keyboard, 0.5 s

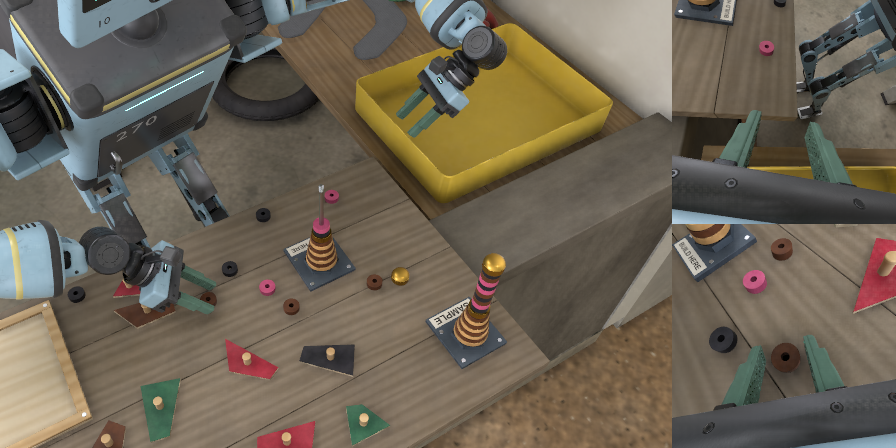R -224 1011 642, 71 71 3, 5 0 -100, 41. L 162 917 1012, -66 71 -24, -36 -1 93, 48. Base. Camera 1033, 1 78 63, 100 -1 0

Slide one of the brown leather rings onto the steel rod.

R> d1 f2 x22
